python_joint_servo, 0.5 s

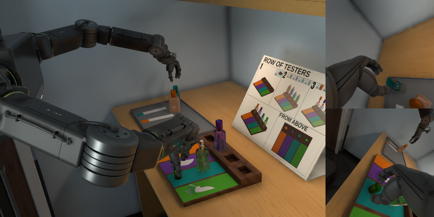R joints 68 39 -93 91 100 -45 -48, 484 -75 49, 0 0 -100, 4 100 0, 39, tips 12 14 104, 20 65 105, 5 65 106, -8 33 55, -18 32 50. L joints 94 56 -115 65 65 -53 71, 622 511 145, 0 0 -100, -68 -73 0, 38, tips 12 -14 104, 20 -65 105, 5 -65 105, -8 -34 56, -18 -33 50. Torso joints 752. Base. Camera 344 -901 604, 13 91 -39, 97 -19 -12
right.servo_j([1.195, 0.689, -1.628, 1.589, 1.751, -0.783, -0.835])
right.gripper.move(0.039)
right.move_thumb(0.012, 0.014, 0.104)
right.move_index(0.020, 0.065, 0.105)
right.move_middle(0.005, 0.065, 0.106)
right.move_ring(-0.008, 0.033, 0.055)
right.move_little(-0.018, 0.032, 0.050)
left.servo_j([1.635, 0.973, -2.010, 1.126, 1.127, -0.931, 1.248])
left.gripper.move(0.038)
left.move_thumb(0.012, -0.014, 0.104)
left.move_index(0.020, -0.065, 0.105)
left.move_middle(0.005, -0.065, 0.105)
left.move_ring(-0.008, -0.034, 0.056)
left.move_little(-0.018, -0.033, 0.050)
torso.move(0.752)
base.move(0.000, 0.000, 0.000)

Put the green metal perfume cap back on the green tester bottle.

right.servo_j([1.173, 0.681, -1.623, 1.567, 1.754, -0.774, -0.869])
right.gripper.move(0.021)
right.move_thumb(0.013, 0.021, 0.104)
right.move_index(0.020, 0.055, 0.105)
right.move_middle(0.005, 0.054, 0.106)
